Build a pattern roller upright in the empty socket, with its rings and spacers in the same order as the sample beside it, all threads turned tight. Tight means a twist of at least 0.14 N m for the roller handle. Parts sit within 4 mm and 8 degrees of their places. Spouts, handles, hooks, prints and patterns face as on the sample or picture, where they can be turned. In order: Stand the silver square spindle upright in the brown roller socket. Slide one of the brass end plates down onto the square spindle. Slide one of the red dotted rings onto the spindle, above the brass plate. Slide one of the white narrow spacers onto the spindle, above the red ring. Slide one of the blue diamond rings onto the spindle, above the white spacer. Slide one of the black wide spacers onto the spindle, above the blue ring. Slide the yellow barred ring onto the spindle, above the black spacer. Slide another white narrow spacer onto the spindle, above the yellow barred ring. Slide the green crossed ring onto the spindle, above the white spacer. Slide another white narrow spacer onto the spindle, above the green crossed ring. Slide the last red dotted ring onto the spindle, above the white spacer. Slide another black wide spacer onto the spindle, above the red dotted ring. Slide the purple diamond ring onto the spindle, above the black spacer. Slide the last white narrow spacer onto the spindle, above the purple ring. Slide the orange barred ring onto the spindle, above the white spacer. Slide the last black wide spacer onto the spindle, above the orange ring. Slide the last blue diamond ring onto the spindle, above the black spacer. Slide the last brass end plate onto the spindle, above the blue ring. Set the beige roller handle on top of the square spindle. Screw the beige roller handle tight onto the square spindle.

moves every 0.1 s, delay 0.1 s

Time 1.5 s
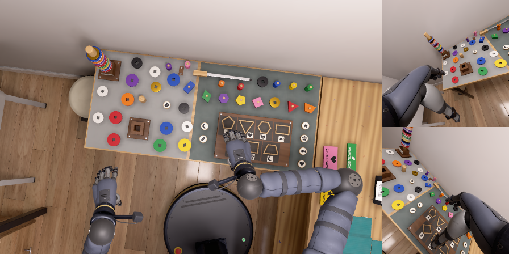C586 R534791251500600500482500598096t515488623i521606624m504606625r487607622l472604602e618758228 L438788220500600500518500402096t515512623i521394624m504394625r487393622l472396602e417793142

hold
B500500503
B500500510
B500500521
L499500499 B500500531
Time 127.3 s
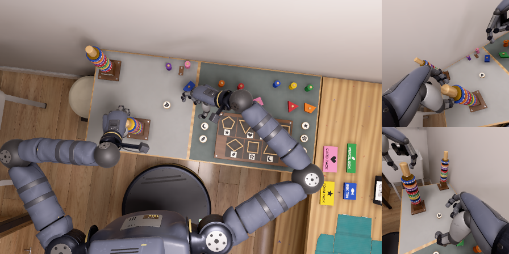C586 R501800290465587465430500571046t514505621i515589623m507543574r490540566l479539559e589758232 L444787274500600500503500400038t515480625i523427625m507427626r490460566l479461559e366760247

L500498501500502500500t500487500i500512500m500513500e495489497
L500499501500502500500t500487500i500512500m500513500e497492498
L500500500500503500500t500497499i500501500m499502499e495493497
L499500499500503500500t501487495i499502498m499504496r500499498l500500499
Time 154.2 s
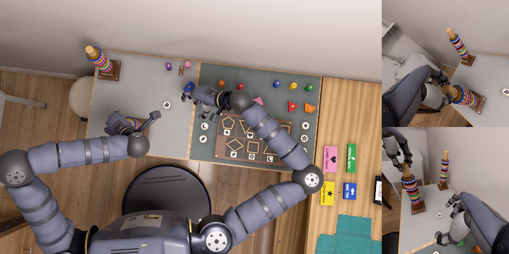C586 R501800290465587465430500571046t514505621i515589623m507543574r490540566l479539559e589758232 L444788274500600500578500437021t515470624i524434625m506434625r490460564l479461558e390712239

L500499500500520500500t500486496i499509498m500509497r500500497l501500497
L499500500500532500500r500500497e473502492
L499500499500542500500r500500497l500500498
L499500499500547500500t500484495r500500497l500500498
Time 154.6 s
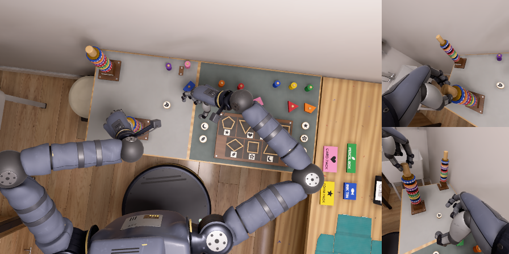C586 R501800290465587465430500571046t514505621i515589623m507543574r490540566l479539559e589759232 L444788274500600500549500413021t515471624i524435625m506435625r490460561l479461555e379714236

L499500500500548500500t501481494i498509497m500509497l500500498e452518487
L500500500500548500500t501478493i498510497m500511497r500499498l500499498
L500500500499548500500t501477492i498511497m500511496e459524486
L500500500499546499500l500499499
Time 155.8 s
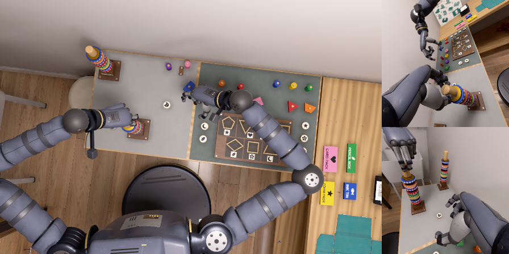C586 R501800290465587465430500571046t514505621i515589623m507543574r490540566l479539559e589758232 L444788274500600500400500492020t515471624i523435625m505436625r490457556l478458551e353746236

L500500500500549500500t499484495e530513526
L501500500501549500500t499483495i499508498
L501500499501549500500t500480494i499509497m500510496
L500500499500548500500t501478493i499511497m500511496e540503522
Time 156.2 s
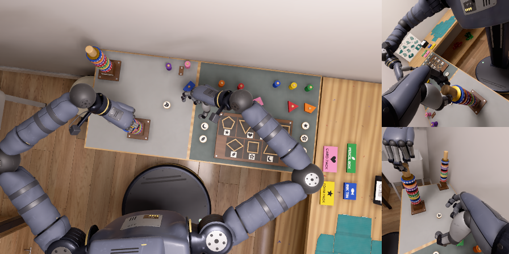C586 R501800290465587465430500571046t514505621i515589623m507543574r490540566l479539559e589758232 L444788274500600500421500561020t514471624i524435625m505436625r490457556l478458551e367752247

L500500500500541501500t501477492
L500500500501531501500m500511495
L500500499501518501500
L499500499500507501500t500482494i498508497m500509496
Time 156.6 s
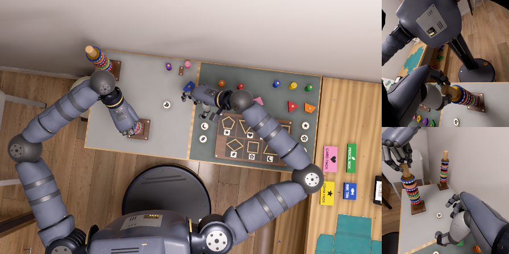C586 R501800290465587465430500571046t514505621i515589623m507543574r490540566l479539559e589758232 L444788274500600500466500594020t514470624i524436625m506436625r490457556l478458551e378752252

L499500500t500485496i498506498m501507497
Le501496500
Li499507498
hold
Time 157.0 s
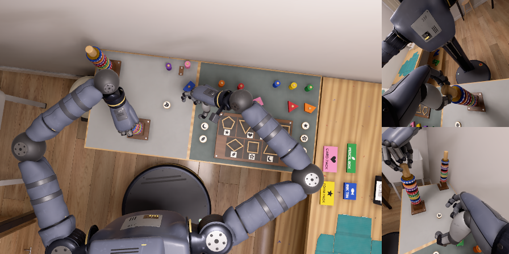C586 R501800290465587465430500571046t514505621i515589623m507543574r490540566l479539559e589758232 L444788274500600499468501595021t514471624i523435625m507435625r490457556l478458551e379751252

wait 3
L499501500
hold
Lt500484495
Lt501482494i498508497m499509496
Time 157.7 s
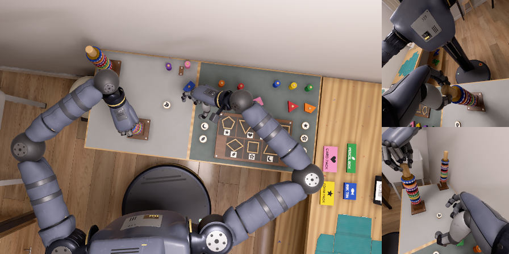C586 R501800290465587465430500571046t514505621i515589623m507543574r490540566l479539559e589758232 L444788274500600500467500595021t514471624i524436625m507435625r490457556l478458551e379751252

Lt501481494
Lt500487497i499506499m500506498
L500500500501499500500t500497500i500501500m501501500
L500500500500495500500t500501500i500499500m501499500
L500501500500485500500t500502500i500498500m500498500
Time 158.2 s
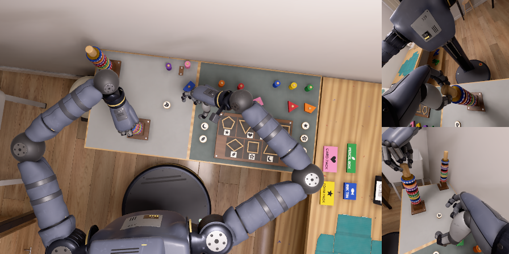C586 R501800290465587465430500571046t514505621i515589623m507543574r490540566l479539559e589758232 L444788274500600500466500594022t513472625i524435625m507435625r490457556l478458551e378751252

L500501500500474500500t500503500i500496500m500497500
L499500500500461500500t501505500i500495500m500495500r500500501l500500501e466498484
L499499499500451499500t501507500i500494500m500494500r500500503l500501504
L499499499501448499500t501505500r500501503l500501503e457493473
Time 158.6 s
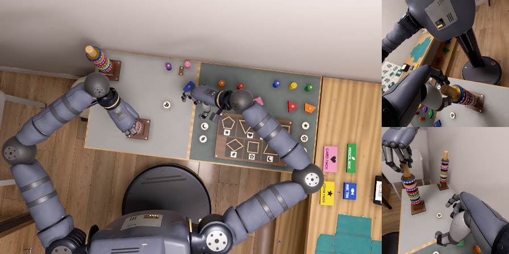C586 R501800290465587465430500571046t514505621i515589623m507543574r490540566l479539559e589758232 L444788275499600500427499568031t514476625i524430625m507430625r490457557l478458551e365751246

L499499499501448500500r500502506l501502505
L500499500500449500500r500501504l500501503e469482472
L501499500500450499500t501500500r500499504l500500503e476474473
L501499499500454499500r500500502l500500502e485469476
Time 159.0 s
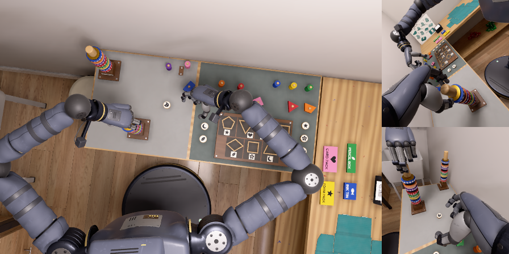C586 R501800290465587465430500571046t514505621i515589623m507543574r490540566l479539559e589758232 L443788275499600500400499496038t514480624i524427625m507427625r490459562l478460557e352743234

L500499499500458499500r500500502
L500500500500460499500l501500501
L501500500500460500500r500501501l501500501
L501499500500460500500r500501501e515469497
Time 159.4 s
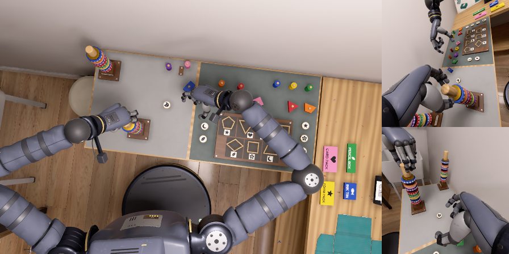C586 R501800290465587465430500571046t514505621i515589623m507543574r490540566l479539559e589759232 L443788274500600500422500437038t515480624i524427625m507427625r490459565l478460558e352730228

L500499500500459500500r500501501e518478504
L500500500500457500500l500501501e521492514
L501500500500454500500
L500500501500451500500
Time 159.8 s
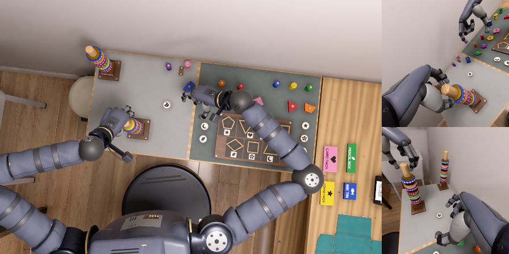C586 R501800290465587465430500571046t514505621i515589623m507543574r490540566l479539559e589759232 L443788274500600500474500403038t515480624i524427625m507427625r490460566l479461559e361723232

L501500501500448500500
L501500500500447500500e553481516
L501500499500452501500
L500499499499462501500
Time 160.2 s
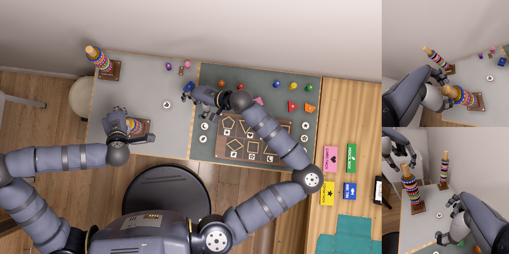C586 R501800290465587465430500571046t514505621i515589623m507543574r490540566l479539559e589758232 L444788274500600501556501417038t515480624i524427625m507427625r490460566l479461560e382716239

L499500500499475500500
L499500500500489500500
hold
hold
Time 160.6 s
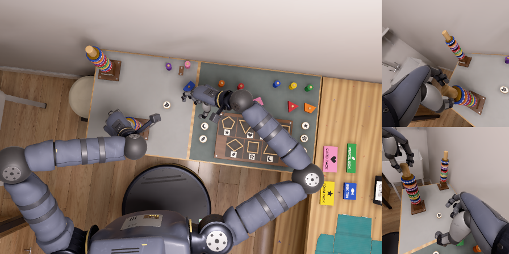C586 R501800290465587465430500571046t514505621i515589623m507543574r490540566l479539559e589758232 L443788274500600501573500432038t515480624i524427625m507427625r490460566l479461560e387715241

hold
hold
L501500500499501500500t500496500i500503500m500503500
L501500500499502500500t500488500i500511500m500511500
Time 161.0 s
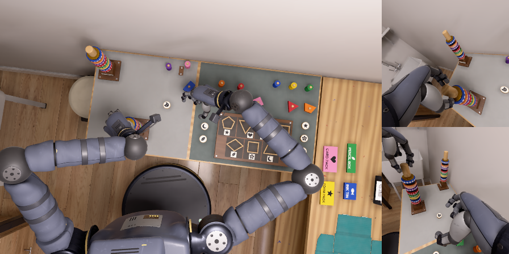C586 R501800290465587465430500571046t514505621i515589623m507543574r490540566l479539559e589758232 L444788274500600500573500431038t515480624i524427625m507427625r490460566l479461560e387715241

L500499500500503500500t500488500i500512500m500512500
L500499500500503500500t500494500i500506500m500505500
L500500500500503500500t501494498i499500499m499501499l500499499
L500500500500504500500t501484495i499504498m499504497r500500497l501500497
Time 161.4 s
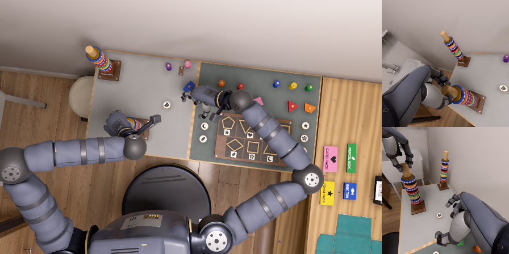C586 R501800290465587465430500571046t514505621i515589623m507543574r490540566l479539559e589758232 L444788274500600500569500428023t515472625i524435626m507435626r490460566l479461560e386716241

L500500500500512500500t502476491i498509496m499509495l501500497
L499499500500523500500t501479492r500500497l501500497e480500493
L499499499500536499500t501478492i498513496m500512495r500500497l501500497
L499499499500546499500m500512496r500500497
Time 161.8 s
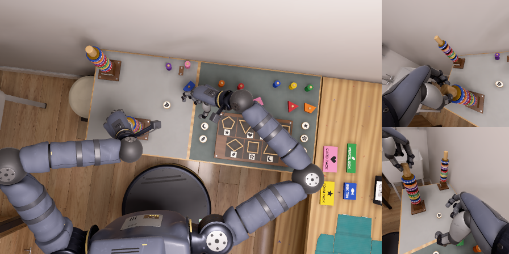C586 R501800290465587465430500571046t514505621i515589623m507543574r490540566l479539559e589758232 L444788275500600499549500413020t516469624i523434625m506434625r490460562l479461556e378717238

L499499499500551500500r500500497l500500498e450518484
L499499500501551500500i499512497r500500497l500500498
L500499500500549499500
L500499500500547499500t500478492r500499498l500499498e466524486
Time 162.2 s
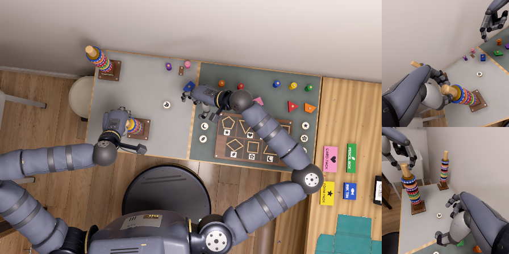C586 R501800290465587465430500571046t514505621i515589623m507543574r490540566l479539559e589759232 L444788274499600500476500403020t516470624i524435625m506435625r491460559l479461553e358727231

L500500501500544499500
L500499500500541499500
L500499500500540500500r499499499l500499499
L500500501500541500500
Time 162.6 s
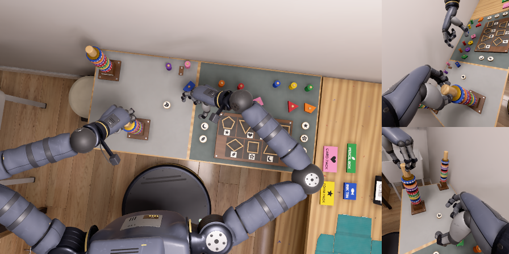C586 R501800290465587465430500571046t514505621i515589623m507543574r490540566l479539559e589758232 L444788274500600500417500444020t515470624i524436625m506435625r490459557l479460552e350737229

L500500501500541500500
L500499500500544500500r500498499l500499500
L500500500500549500500
L501500500500552500500
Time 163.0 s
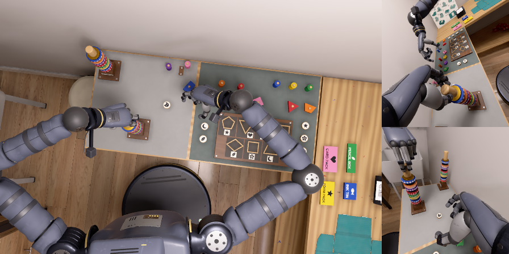C586 R501800290465587465430500571046t514505621i515589623m507543574r490540566l479539559e589758232 L443788274500600500400500498020t515470624i524436625m506435625r490458556l478459551e354748237

L501500500500553500500e534512527
L501500500500552500500
L501500499500552501500
L500499499501546501500e540500520
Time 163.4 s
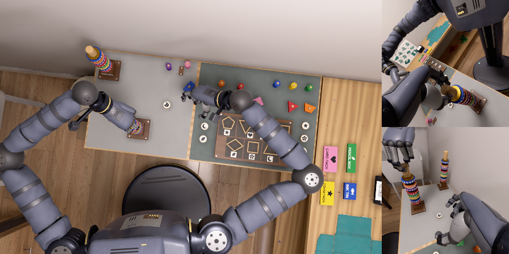C586 R501800290465587465430500571046t514505621i515589623m507543574r490540566l479539559e589758232 L444788275501600500428501570020t515470624i524436625m506435625r490457556l478458551e370753249

L500499499501535501500
L500499499500521501500
L500499499500509501500
hold
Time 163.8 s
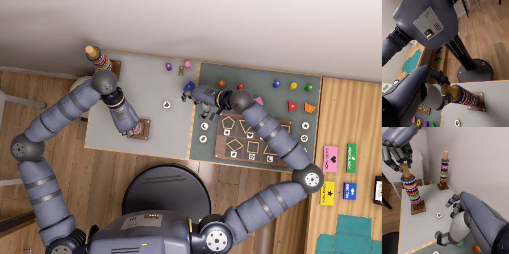C586 R501800290465587465430500571046t514505621i515589623m507543574r490540566l479539559e589758232 L444788274501600499466501594020t515470624i524436625m506435625r490457556l478458551e379753252

hold
hold
hold
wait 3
L500498500500499500500t500484496i498508498m500508497
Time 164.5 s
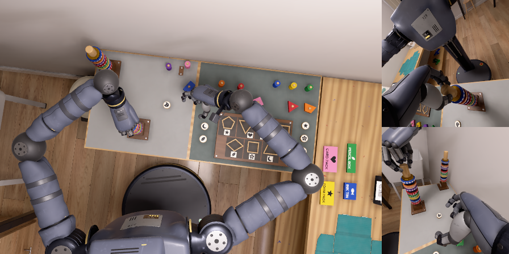C586 R501800290465587465430500571046t514505621i515589623m507543574r490540566l479539559e589758232 L444788274500600500466500594020t515470624i524436625m506435625r490457556l478458551e379753252

L500498500500496500500t500495499i499502499m500503499
L500499499500488500500t500501500i500499500m500499500e490497496
L500499499500478500500t501502500i501498500m500498500
L499499499501465500500t501503500i500496500m500497500
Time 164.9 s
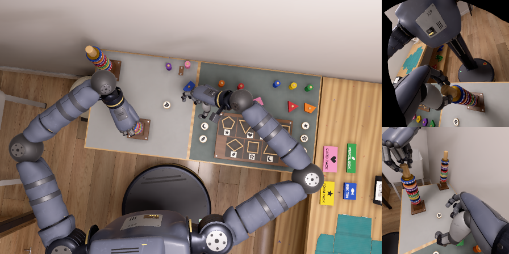C586 R501800290465587465430500571046t514505621i515589623m507543574r490540566l479539559e589758232 L444788274500600500449500586024t514472624i524434625m506433626r490457556l478458551e374752251

L499500500501456500500t501504500i500495500m500496500e463496481
L499500500500452500500t500507500i500494500m500494500r500501502l500500503
L500499499500451499500t500505500r500502506l501502505
L500500499500450499500i500497500r500501504l500501503e466488473
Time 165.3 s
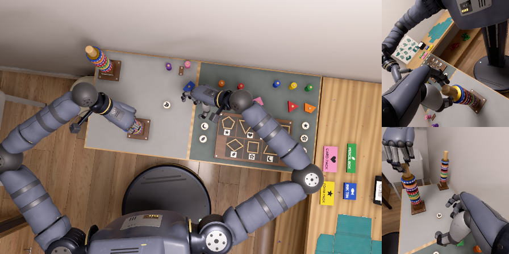C586 R501800290465587465430500571046t514505621i515589623m507543574r490540566l479539559e589758232 L444788274499600500403499524037t515479624i524427625m506427625r490459560l478460555e359751241

L500500500500451499500r500503504l501502505
L500499500500454500500r500502504e481476477
L500499499500456500500e490468480
L501500499501458500500l500500502
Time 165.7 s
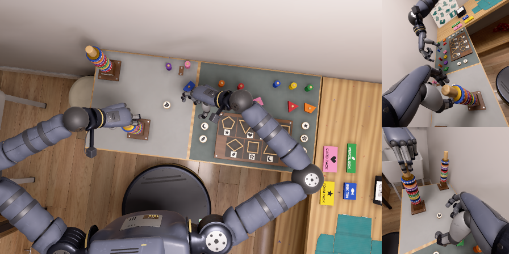C586 R501800290465587465430500571046t514505621i515589623m507543574r490540566l479539559e589758232 L444788274499600500410499456038t515479624i524426625m506427625r490461564l479461559e350740231

L501500499500460499500r500499501
L501500500500460499500r500499501e510471495
L500500501500458500500r500499501
L500499500500457500500r500500501
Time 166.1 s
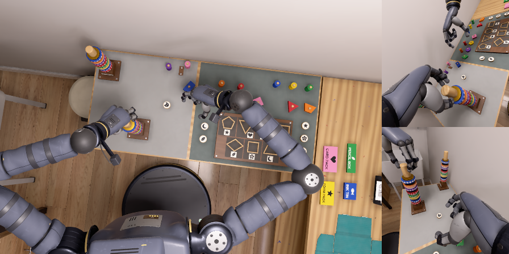C586 R501800290465587465430500571046t514505621i515589623m507543574r490540566l479539559e589758232 L444788274500600500445500416038t515479624i524426625m506427625r490460565l478461560e354727229

L501499500500454500500e532474510
L501500500500452500500
L500500501500451500500e547476515
L500500501499450500500
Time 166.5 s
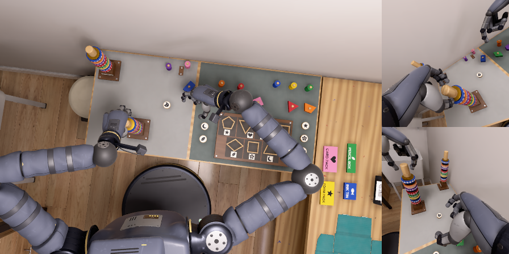C586 R501800290465587465430500571046t514505621i515589623m507543574r490540566l479539559e589758232 L444788274500600500513500401038t515479624i524426625m506427625r490460566l479461560e370717234

L500500500499450500500e550485513
L501500499500451501500
L501500499500460501500
L500500499499471500500
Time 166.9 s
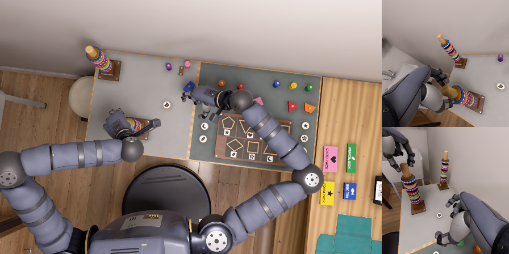C586 R501800290465587465430500571046t514505621i515589623m507543574r490540566l479539559e589758232 L444788274500600501574501432038t515479624i524426625m506427625r490460566l479461560e389712239

L499500499499484500500
L499500500500494500500
L500500500500499500500
hold
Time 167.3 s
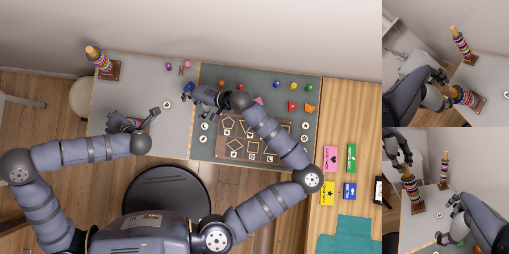C586 R501800290465587465430500571046t514505621i515589623m507543574r490540566l479539559e589758232 L444788274500600500583500444038t515479624i524426625m506427625r490460566l479461560e392713240

hold
hold
hold
L499501500
hold
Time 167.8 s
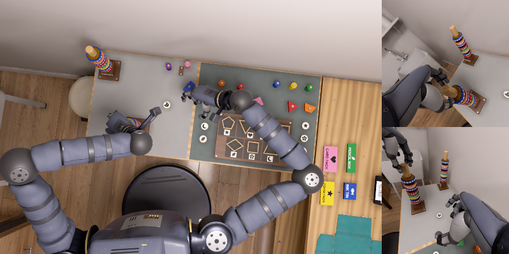C586 R501800290465587465430500571046t514505621i515589623m507543574r490540566l479539559e589758232 L444788274500600500583500444038t515479624i524426625m506427625r490460566l479461560e392713240

hold
hold
L500499500500501500500t500492500i499508500m500508500
L499499500500502500500t500488500i499512500m500512500
L499499499500503500500t500488500i500512500m500512500
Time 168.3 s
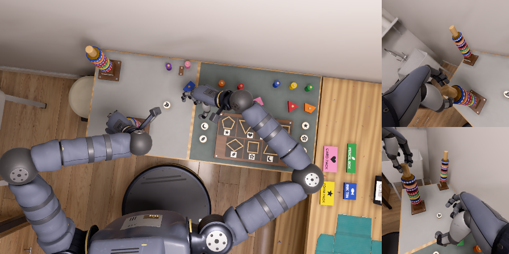C586 R501800290465587465430500571046t514505621i515589623m507543574r490540566l479539559e589758232 L444788274500600500582500442023t515472625i524435626m506435626r490460566l479461560e392713240

L499500499500503500500t500497499i500501499m500501499
L500500500500503500500t501486496i499504498m500504497r500499498l500500498
L500501500500504500500t502475490i498509496m500509494r500500497l501500497
L500500500500512500500t503473489i498513496m500513494e491498496
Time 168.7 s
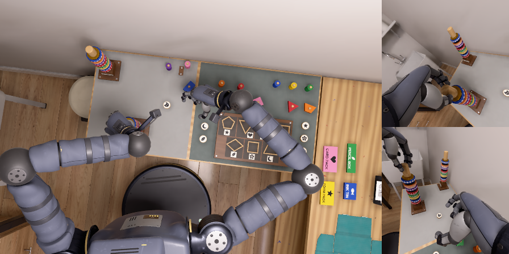C586 R501800290465587465430500571046t514505621i515589623m507543574r490540566l479539559e589758232 L444788274500600500579500439021t516470624i524435625m506435625r490460564l479461558e391713240

L499499500500522500500t502473489i498515495m499515494r500500497l501499497
L499499499500535500500r500500497
L499499499500545499500r500500497l500500498e458507489
L499499500500549499500r500500497l500500498
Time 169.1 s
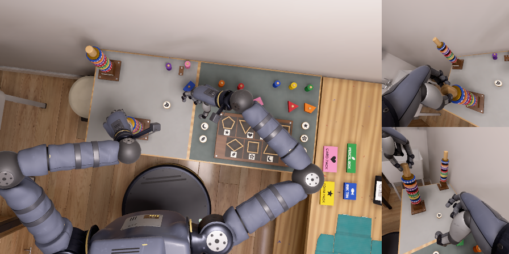C586 R501800290465587465430500571046t514505621i515589623m507543574r490540566l479539559e589758232 L444788274500600500531500405019t516469624i524435625m505436625r491460560l479460555e378714236

L499500500500549500500
L500500500500549500500r500499497l500499498e453523485
L500500500500549500500
L500499500500546499500
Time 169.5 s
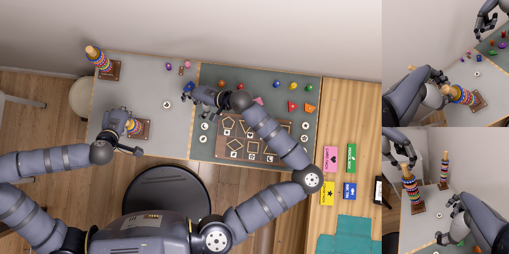C586 R501800290465587465430500571046t514505621i515589623m507543574r490540566l479539559e589758232 L444788274499600500467500406019t516469624i524435625m505436625r491459557l479459553e359724230

L500499500500542499500t500474490r499499499l500499498e475523491
L500500500500540499500
L500499501500539500500e487534505
L500499501500540500500r500498499e493548514
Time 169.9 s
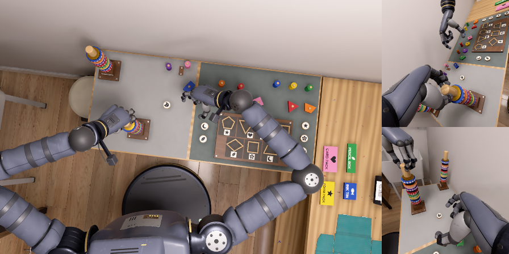C586 R501800290465587465430500571046t514505621i515589623m507543574r490540566l479539559e589758232 L444788274500600500418500443019t516470624i524435625m505436625r490458556l478458551e350736229

L500500501500545500500e503551520
L499500500500547500500
L500500499500539500500
L501499499500529500500
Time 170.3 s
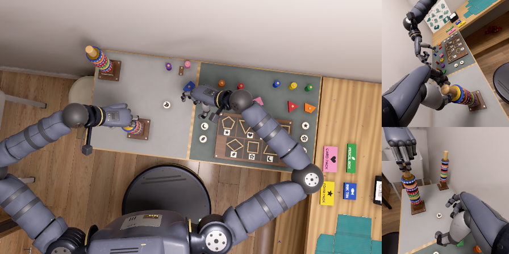C586 R501800290465587465430500571046t514505621i515589623m507543574r490540566l479539559e589758232 L443788274500600500400500503019t516470624i524435625m505436625r490457556l478458551e353752237

L501499499500516500500
hold
hold
hold
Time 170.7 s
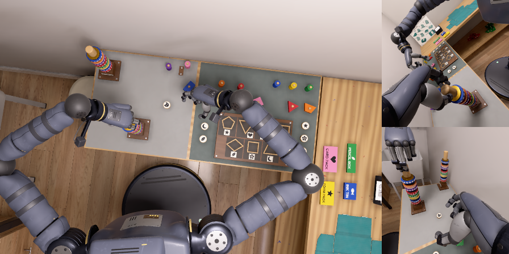C586 R501800290465587465430500571046t514505621i515589623m507543574r490540566l479539559e589758232 L443788274500600500401500517019t516470624i524435625m505436625r490457556l478458551e355754239

Lt499474489
hold
hold
hold
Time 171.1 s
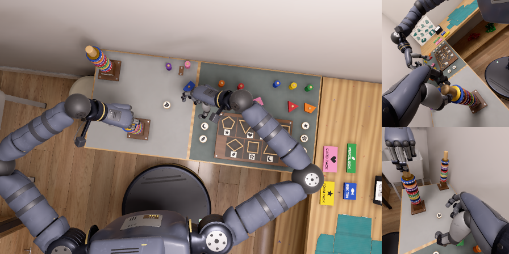C586 R501800290465587465430500571046t514505621i515589623m507543574r490540566l479539559e589758232 L444788274500600500401500517019t515470624i524436625m505436625r490457556l478458551e355754239

L500499500500506500500
L500499500500512500500
L501499500500517500500
L500499500500522500500
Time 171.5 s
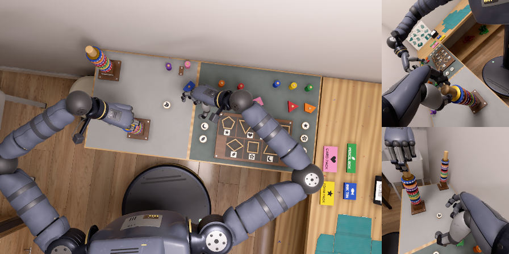C586 R501800290465587465430500571046t514505621i515589623m507543574r490540566l479539559e589758232 L444788274500600500407500536019t515470624i524436625m505436625r490457556l478458551e358755242

L500499500500525500500e518500512
L500499499500527500500
L501499499500526501500
L501499499500525501500
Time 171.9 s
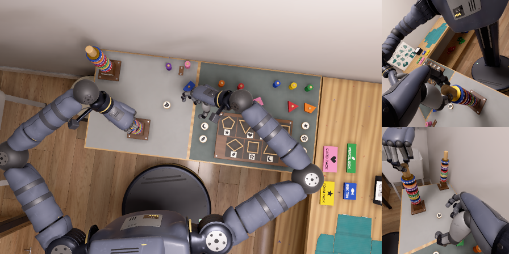C586 R501800290465587465430500571046t514505621i515589623m507543574r490540566l479539559e589758232 L444788274500600500428500569019t518470624i524436625m505437625r490457556l478458551e367756247

L500499499500522500500t497473490m501512495
L500499499500519500500
L500498499501514500500t494473489
L500499499501509500500e507496503
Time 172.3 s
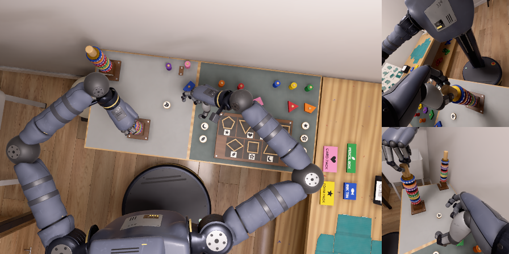C586 R501800290465587465430500571046t514505621i515589623m507543574r490540566l479539559e589758232 L444788274500600500446500584019t520470624i523436625m505437625r490457556l478458551e373757251

L500499499500505500500t492473489
hold
hold
hold
